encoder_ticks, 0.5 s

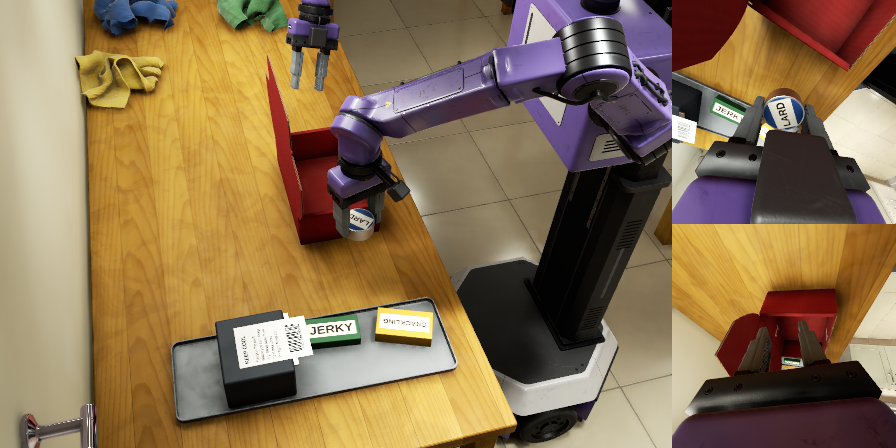R joints 91 57 97 103 -56 -83 -24, 552 -172 159, 23 42 -88, -97 0 -25, 40. L joints 142 16 23 93 -13 -69 -26, 539 198 130, 0 1 -100, -95 -31 0, 54. Torso joints 711. Base. Camera 772 1020 1028, -16 -67 -73, -97 23 0
3088,2701,3152,3216,1415,1100,1771,40,3660,2233,2307,3101,1904,1260,1751,54,711,0,0,2048

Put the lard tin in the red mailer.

3088,2700,3152,3216,1414,1101,1772,40,3499,2084,2420,3009,1857,1324,1696,49,712,0,0,2048
